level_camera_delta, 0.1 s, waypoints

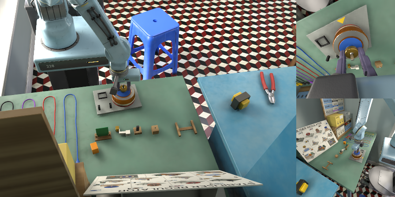R -68 798 692, 0 100 0, 100 0 8, 28. Base. Camera 875, 4 78 63, 100 -5 0

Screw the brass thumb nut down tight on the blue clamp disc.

R501500505500539500474 B500500500
